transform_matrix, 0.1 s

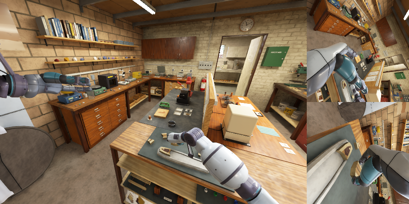R 797 -73 92, 61 -16 -77, 26 97 1, 33, tips 22 21 153, 21 94 155, 9 55 79. L 532 335 592, 55 -82 -14, -75 -57 35, 119, tips 21 14 152, 30 -130 154, 6 -130 154. Camera 127 11 700, 91 11 -39, 12 -99 0
right matrix: -0.746 0.257 0.614 0.797 0.204 0.966 -0.157 -0.073 -0.634 0.008 -0.773 0.092; gripper: 0.033; thumb: 0.022 0.021 0.153; index: 0.021 0.094 0.155; middle: 0.009 0.055 0.079
left matrix: 0.368 -0.747 0.554 0.532 0.089 -0.565 -0.820 0.335 0.926 0.351 -0.142 0.592; gripper: 0.119; thumb: 0.021 0.014 0.152; index: 0.030 -0.130 0.154; middle: 0.006 -0.130 0.154

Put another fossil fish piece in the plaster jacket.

right matrix: -0.643 0.540 0.543 0.785 0.416 0.841 -0.345 -0.069 -0.643 0.004 -0.766 0.093; gripper: 0.018; thumb: 0.022 0.033 0.152; index: 0.023 0.083 0.153
left matrix: 0.368 -0.746 0.554 0.532 0.089 -0.565 -0.820 0.336 0.926 0.351 -0.142 0.592
